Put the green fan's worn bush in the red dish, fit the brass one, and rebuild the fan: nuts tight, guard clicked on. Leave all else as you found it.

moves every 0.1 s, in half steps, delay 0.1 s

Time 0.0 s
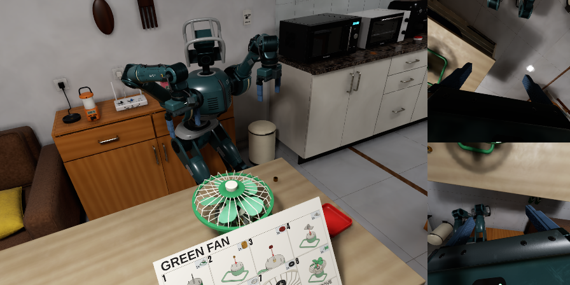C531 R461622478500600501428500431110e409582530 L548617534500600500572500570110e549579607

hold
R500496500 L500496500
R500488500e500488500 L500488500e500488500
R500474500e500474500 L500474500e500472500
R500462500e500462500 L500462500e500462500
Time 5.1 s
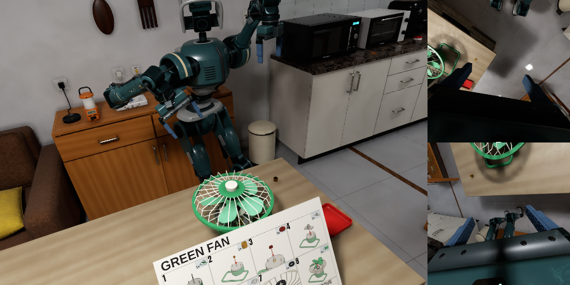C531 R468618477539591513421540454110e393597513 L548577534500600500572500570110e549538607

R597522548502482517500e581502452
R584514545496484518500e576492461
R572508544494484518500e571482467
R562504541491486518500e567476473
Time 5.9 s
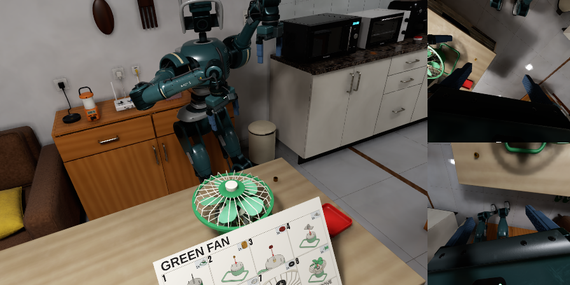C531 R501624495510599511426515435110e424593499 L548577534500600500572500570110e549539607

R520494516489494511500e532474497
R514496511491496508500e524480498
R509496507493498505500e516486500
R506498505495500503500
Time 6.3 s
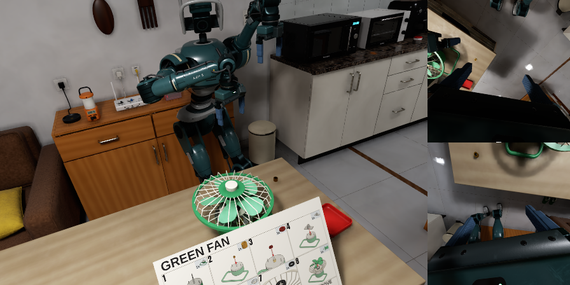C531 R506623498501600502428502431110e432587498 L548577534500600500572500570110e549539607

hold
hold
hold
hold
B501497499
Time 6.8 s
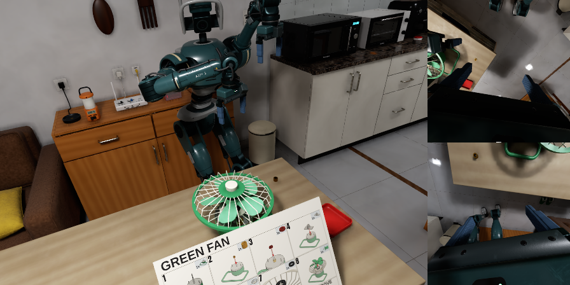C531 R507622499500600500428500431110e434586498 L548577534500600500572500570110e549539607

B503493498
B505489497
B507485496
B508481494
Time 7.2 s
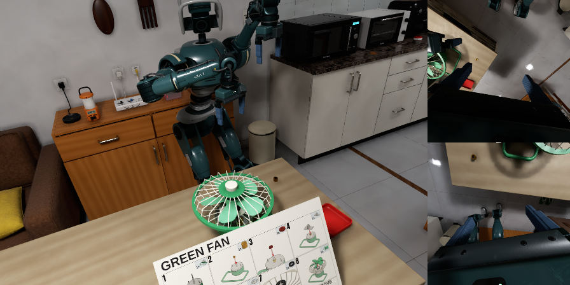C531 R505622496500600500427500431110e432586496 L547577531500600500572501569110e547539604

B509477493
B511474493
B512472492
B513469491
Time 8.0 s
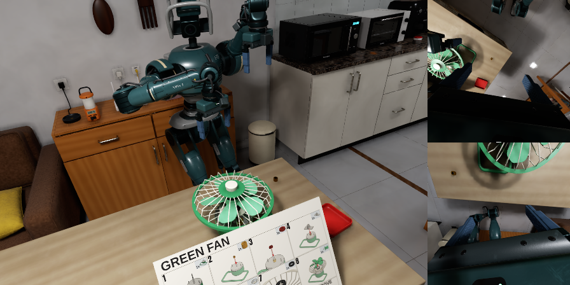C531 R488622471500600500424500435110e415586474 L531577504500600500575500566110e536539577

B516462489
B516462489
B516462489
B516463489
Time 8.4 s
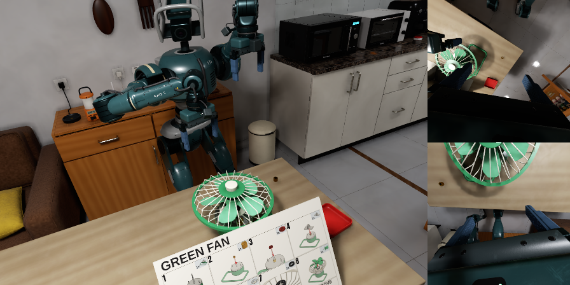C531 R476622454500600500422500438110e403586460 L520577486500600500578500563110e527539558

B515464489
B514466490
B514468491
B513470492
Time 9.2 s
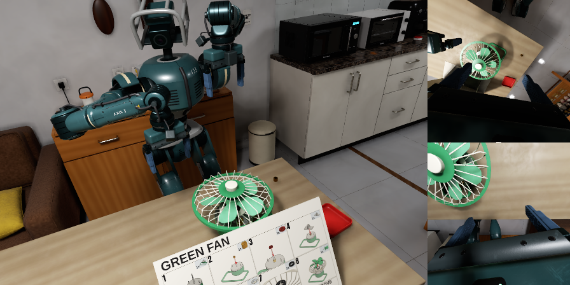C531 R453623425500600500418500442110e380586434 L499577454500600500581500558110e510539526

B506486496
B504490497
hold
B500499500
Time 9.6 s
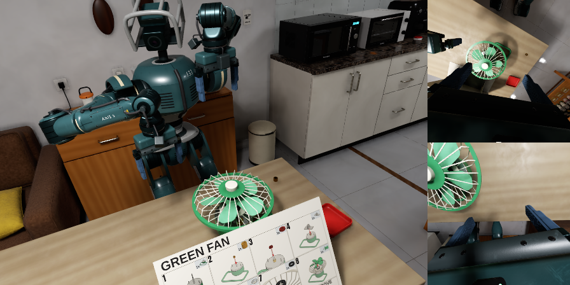C531 R449623420500600500418500443110e376586431 L495577449500600500582500558110e507539521

hold
hold
hold
B499501500
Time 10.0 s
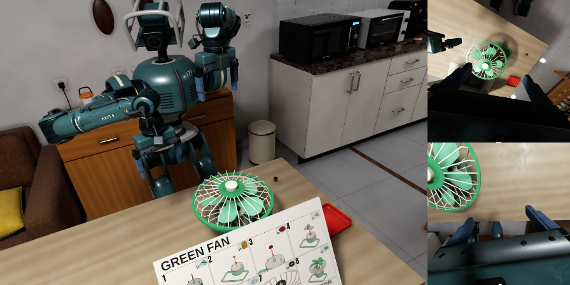C531 R449622420500600500418500443110e376586431 L495577449500600500582500558110e507539521

B498503501
B496504501
hold
hold
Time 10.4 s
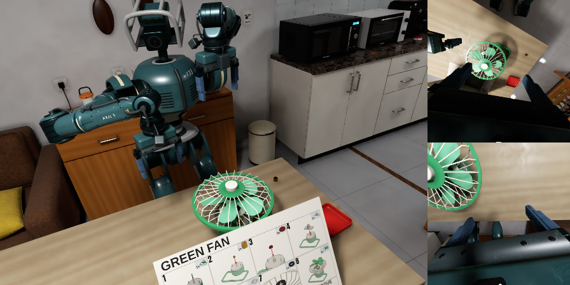C531 R449622422500600500418500443110e377586432 L496577450500600500582500558110e507539522

hold
hold
hold
hold
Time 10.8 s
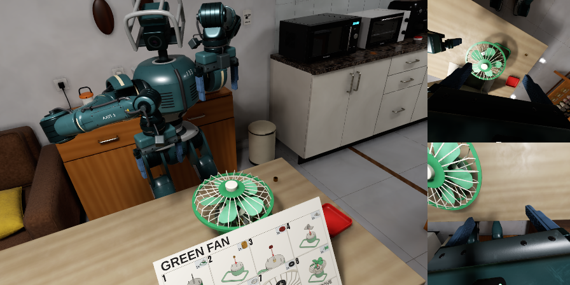C531 R449623422500600500418500443110e377586432 L496577451500600500582500558110e507539523

hold
hold
L519530508500484500493
R507502501500500500490 L539558518500468500485
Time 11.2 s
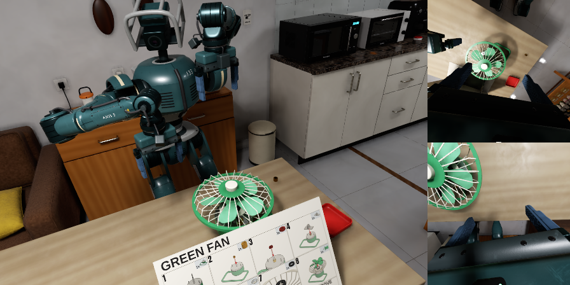C531 R449622422500600500418500443110e377586432 L497579451500600500579500561109e509539524

R540510498500494500500 L550570521500462500500e553498529
R576518496500490500480 L548570520500462500489e556506523
R593522494500488500500 L546572519500462500500e559514518
R593522494500488500487 L546570519500462500493e554516519
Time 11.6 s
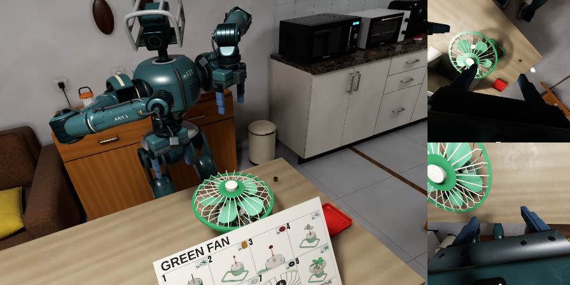C531 R460625422500600500421500439089e384586431 L506593455500600500561500579089e518539528

R593524494498488499500 L545568520500462500500e550520517
R593524494498488499488 L545568520500462500493e549522515
R593522494500488500500 L547570521500462500500e550528514
R593522494500488500488 L548570520500462500492e547528514
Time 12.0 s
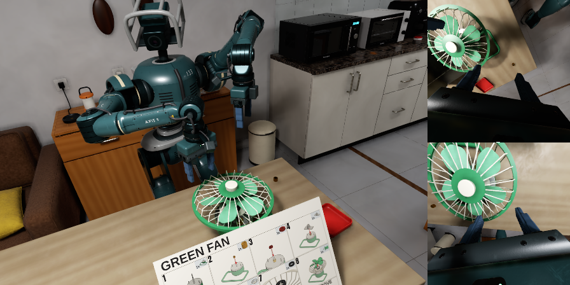C531 R483631420499600500428500431068e409587431 L517610460500600500532500595075e532545533

R592524496498486499500 L546568519500462500500e547534511
R586522497498488499500 L545568520500464500493e549538513
R554512496 L545570520500464500500e546540513
R518504499498498499500 L545570520500462500493e543542510
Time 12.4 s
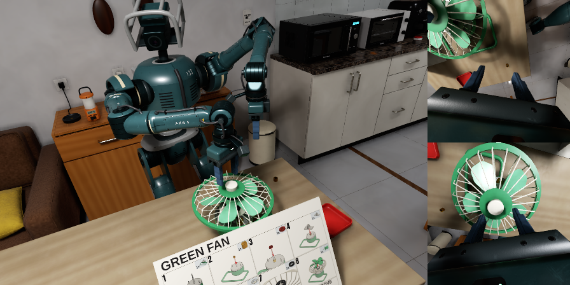C531 R500635420499600500433500426057e427588436 L528625464500600500505500600060e542553536

R500500497 L539572518499462502500e544550512
L533576516499464504494e543554513
L527582514499466512500e539554512
L515586510495468519497e542566515
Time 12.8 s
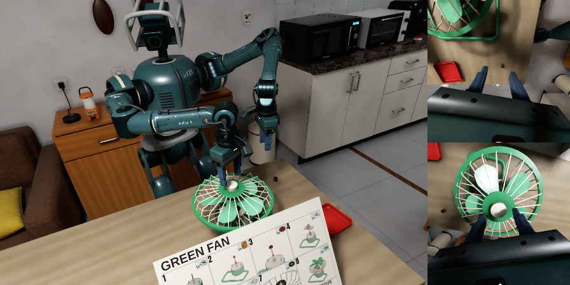C531 R500635419500600500433500425057e427588436 L535639467497600499480500598047e549561538

L495584503493474525500e540572516
L481582498489482530500e533570516
L469574494487488533500e526566513
L462566490486494535500e521568512
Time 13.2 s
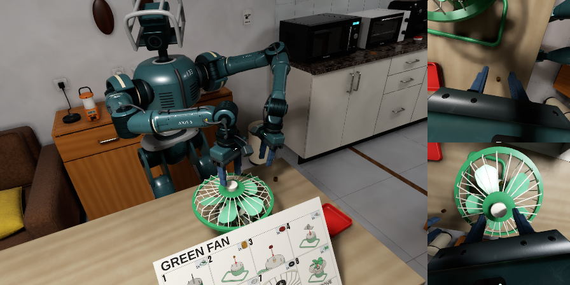C531 R500635419500600500433500426057e427588436 L533658468478597491463500593044e557576541

L459558488486498535500e517568511
L456556488486498535500e512572507
L451554487484498536500e509576507
L456550488484500533500
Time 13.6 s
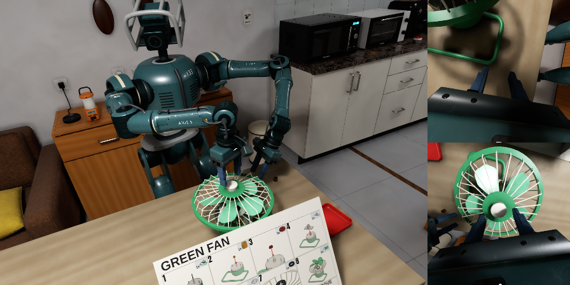C531 R500635419500600500433500426057e427588436 L524671465454587481461500592044e561591543

L475530493490500520500
hold
L498498499
hold
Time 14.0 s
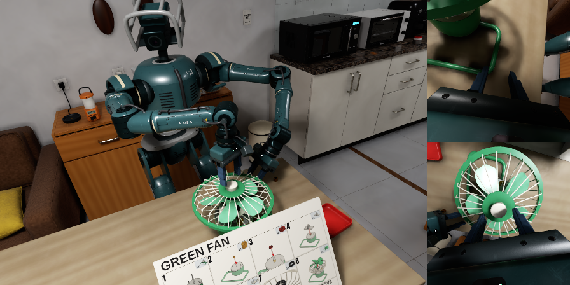C531 R500635419500600500433500426057e427588436 L519676464444579476461501592044e562601544

R500502500 L498502496
R500516500 L484516478502502501500
R501530498 L470532461
R501538496 L470536467
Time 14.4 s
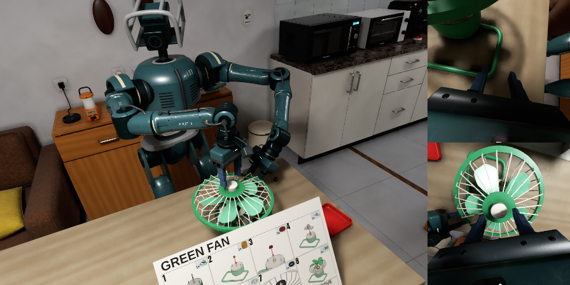C531 R500638419500600500433500426057e427590436 L516679459443579477462500592044e559604539

R501534498 L478528483
R500520503501500498500 L481524492
L484522495
R498500499 L488514496500502500500
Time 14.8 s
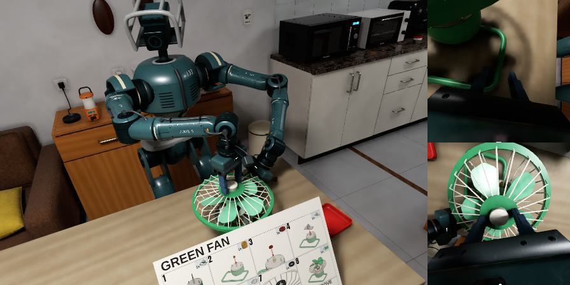C531 R500643419501600500433500426057e426592435 L511685457443579477462500592044e556608535

R500500500
L500500500
R500500500500500500460 L502500501500500500460
R500500500500500500460 L502500501500500500460
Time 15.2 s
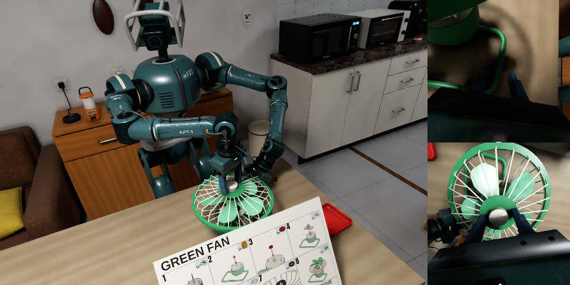C531 R500643419501600500433501426057e426592435 L511686456443579477463500593044e556608534

R500500500500500500460 L500500500500500500460
R500500500500500500460
R500500500500500500490
R500500500500500500490 L499500502500500500500
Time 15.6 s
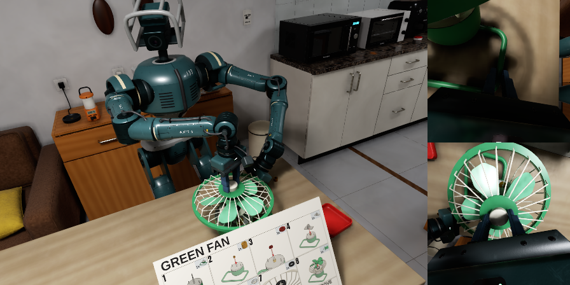C531 R500643419501600500433501426037e426592435 L511686456443579477463500593014e556608534

R500500500500500500490
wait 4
R500494500 L499506502
R500490500 L499510502
R500484500
R500478500
R500474500
R500470500
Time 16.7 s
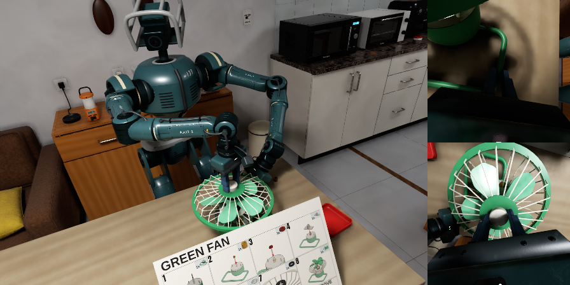C531 R500643419500600500433501426037e426592435 L511686456443579477463500593014e556608534

R499482502
hold
hold
hold
hold
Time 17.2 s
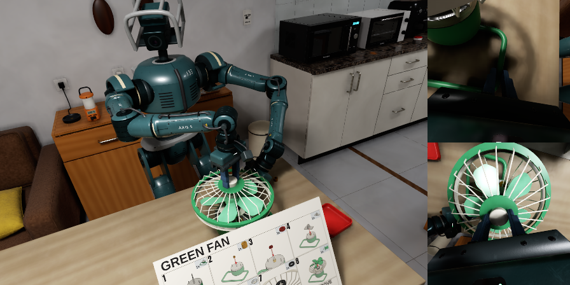C531 R500639419501600500433501425037e426591436 L511686456443579477463500593014e556609534

hold
R501502498
hold
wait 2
R501472498 L499506502
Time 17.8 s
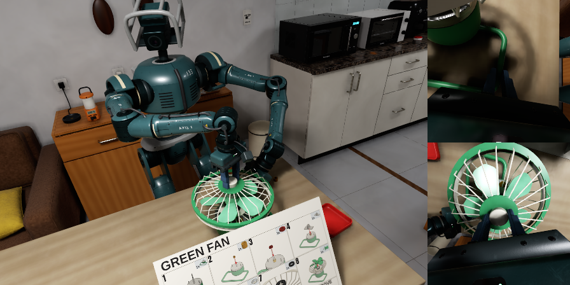C531 R500639419501600500433501426037e427591436 L511686456443578477463500593014e556609534

R495446496500502500500 L499500502501500498529
R464442484500516500500e469468491
R428458472500530500500e433478478 L499498502500500500500
R406482465500536500500e414492473
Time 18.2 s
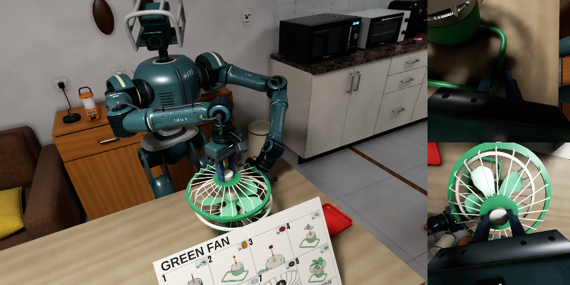C531 R495629417500600500427500431037e424587435 L511686456443579477463500593032e556608534

R400502462502538501500e406506477 L500500500
R400514460502538501500e410510483
R400520460502538501500e409512490 L504494501
R398524461500538500500e410512495 L525464510
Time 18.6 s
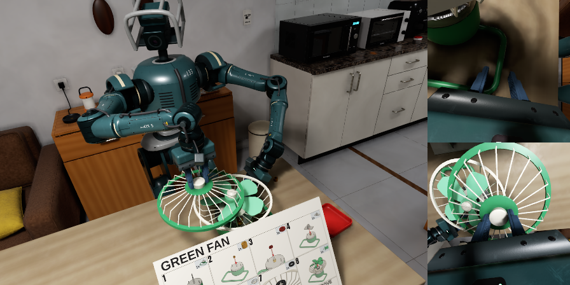C531 R474630408501600500411501454037e404587430 L511686456443579477463500593043e556608534

R400526462500538500500 L551432519501500498500
R402526464499536502500 L563420524504500488500
R403528462500536503500 L562426525509500479500
R401530461502538501500 L554438522512500471500e503418510
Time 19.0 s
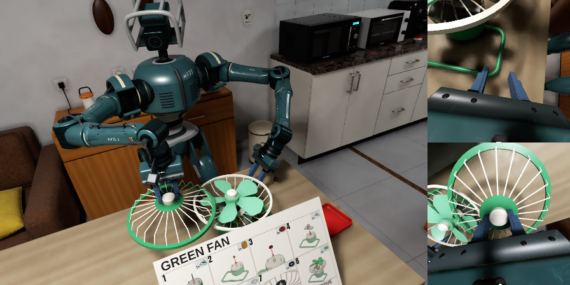C531 R452636400500600500402500481037e385590430 L522672461448582478462500593043e560600540

R401530461500538500500 L548450520513500467500
R403532462500538500500 L545454517514500465500
R404534463500538500500 L545456517514500465500
R404534463500536500500e447508522 L545454517514500465500
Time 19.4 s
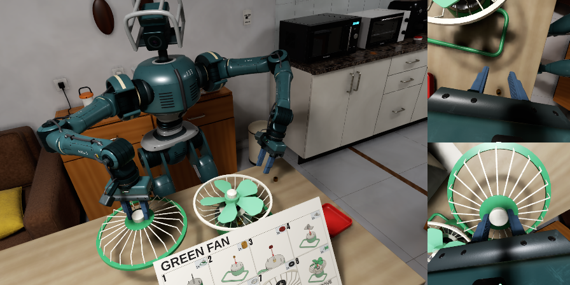C531 R428644391500600500401500514037e367595435 L533659465472595488462500592043e559581541

R403536462500536500500e453504521 L545452517514500465500
R404536463499538502500 L545452517514502465500
R404538463499538502500 L548454517515498468492
R406540465500538500500 L563460514510484480500
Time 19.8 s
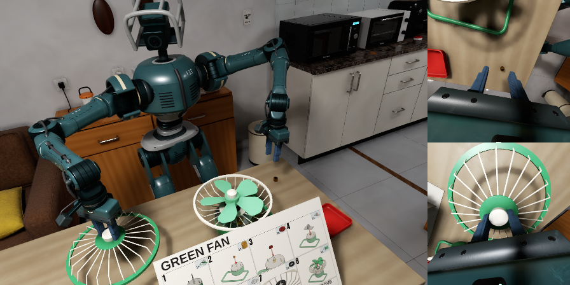C531 R410651383500600500407500538037e360596438 L542650469494600497462500593041e556572540

R406542465500538500500 L580468512505470494492e510502520
R409544464500536500500 L588472511500464500500e520522526
R412548464499536502500 L584474510500464500500e517520521
R416558468499538502500 L551484507500478500500
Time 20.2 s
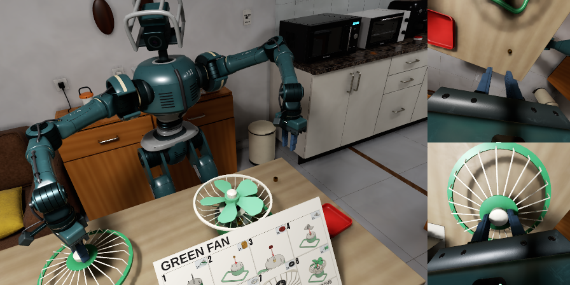C531 R390661375501600501422500562037e354599441 L559643471500600500443500582029e557571544

R427564473500536500500 L516494502
R457550484500522500500
R487530495
R503522500
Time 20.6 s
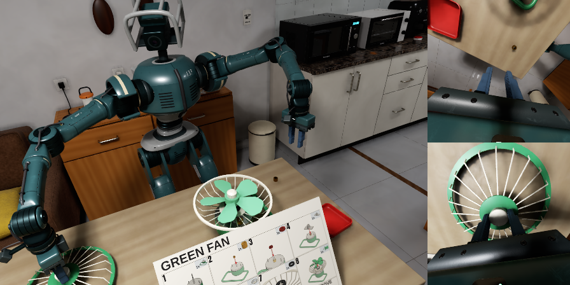C531 R377673370501600500436500577037e355602441 L563641472500600500438500578029e558572545

R502522501
R500516500
hold
hold
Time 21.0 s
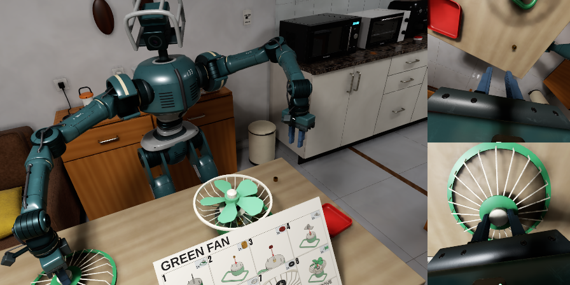C531 R377676370500600500436500577037e356604441 L563641472500600500438500578029e558572545

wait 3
L500500497
hold
hold
R500506500 L500500497
R500506500500500500520
hold
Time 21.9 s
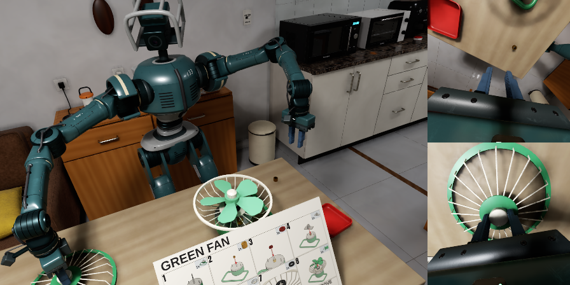C531 R377676370500600500436500577037e356604441 L563641472500600500438500579029e558572545

hold
L500500500
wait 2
R500496500
R500476500
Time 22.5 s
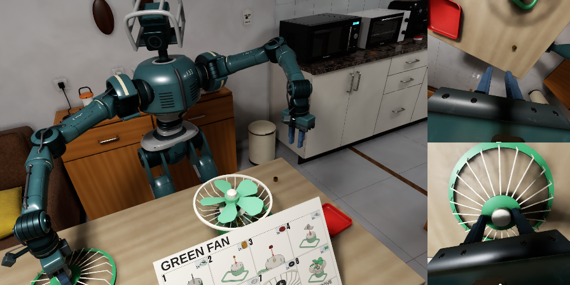C531 R377676370500600500436500577057e356604441 L563641472500600500438500578029e558572545

R506456502
R538454517500502500500
R572460528500506500497e494478501
R590468535500508500500
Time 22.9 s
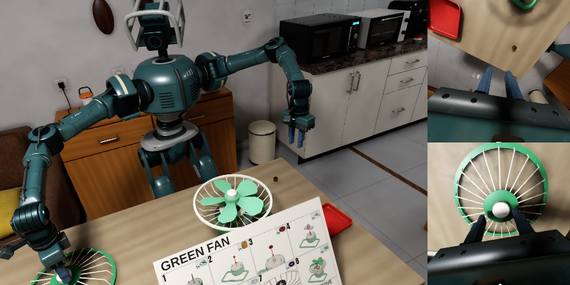C531 R381669372500600500437500577057e354601442 L563641472500600500438500579029e558572545

R594472535501508498500
R596476537503508500500
R596478537502508501500
R596478537500508500500
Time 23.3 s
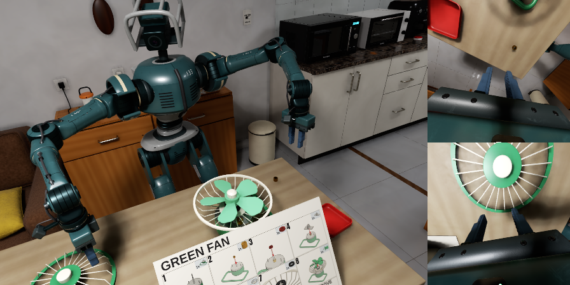C531 R400663380500600500441500581054e356599440 L563641472500600500438500578029e558572545

R596478537501508498496
R594478535501508498500
R594480535500508500500e544490479
R596480537500508500500e549488480
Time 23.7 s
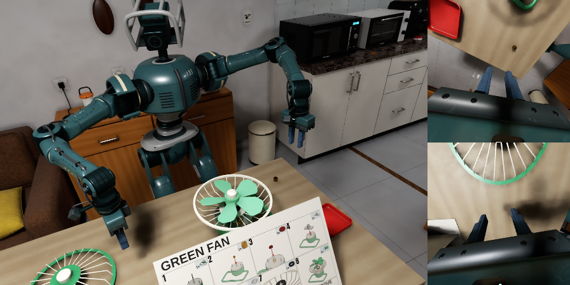C531 R421658388500600500446500584050e364598436 L563641472500600500438500578029e558572545

R596478537500508500497e552492482
R594480538501508498500e559494480
R596480537501508498500
R596480537500508500500
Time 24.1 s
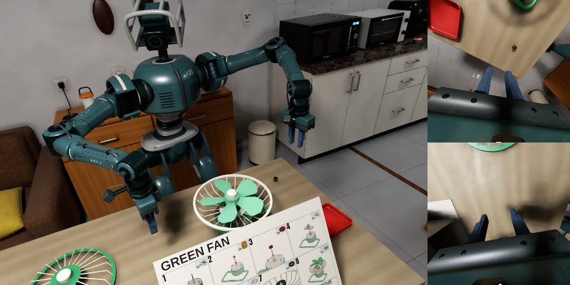C531 R442653396500600500452500588047e375596432 L563641472500600500438500578029e558572545

R596480537500508500497
R593482537500508500500
R593482537500508500500e579488496
R596480537500508500500e580484502
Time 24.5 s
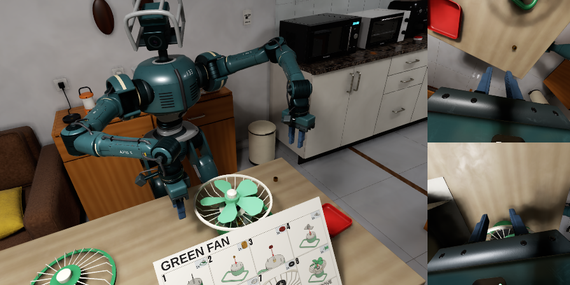C531 R462649404500600500457500590044e391595429 L563641472500600500438500578029e558572545

R596480537500508497497
R594482538501508498500
R594480538500508500500
R596480537500508500500
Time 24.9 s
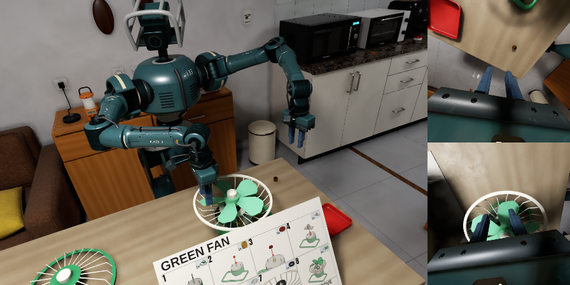C531 R483645412500600501463499593041e410593431 L563641472500600500438500578029e558572545

R588482533498506499500
R554490522498504499500
R518496506
hold
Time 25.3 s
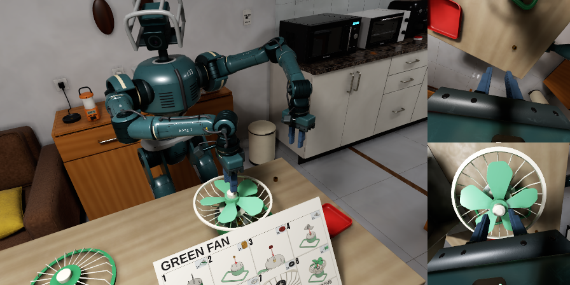C531 R500641419500600500467500595041e427592436 L563642472500600500438500578029e558572545

hold
hold
hold
hold
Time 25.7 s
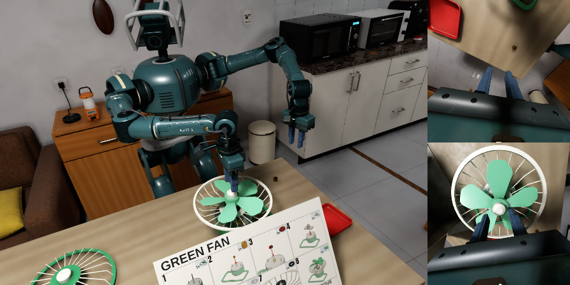C531 R500641419500600500468500595041e427592436 L563641472500600500438500578029e558572545

hold
hold
R500516500500512500500e500498500
R499534502500522500500e497510498
R499544502502526501500e496520499
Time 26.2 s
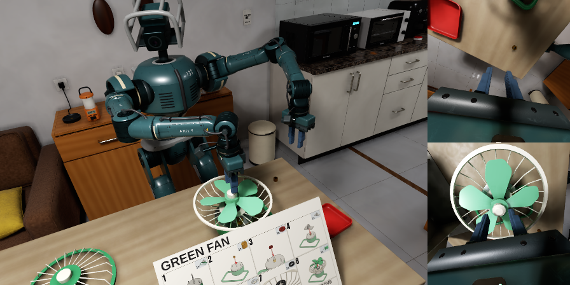C531 R500644419500600500473500596041e427591436 L563642472500600500438500578029e558572545

R500542500500524500500
R500528500500516500500
hold
R500500500
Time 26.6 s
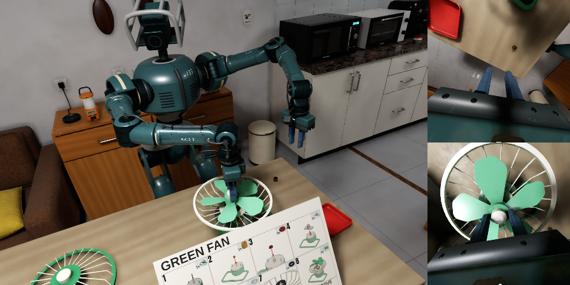C531 R500651419500600500487500599041e426595435 L563642472500600500438500578029e558572545

R500500500500500500460
R502500501500500500460
R500500500500500500461
R500500500
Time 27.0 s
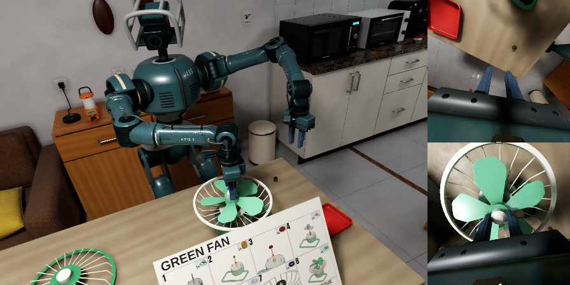C531 R500650419500600500488500599030e426595435 L563641472500600500438500578029e558571545

R500500500500492500500
R500500500500452500500
R500500500500412500500
R500500500500392500500
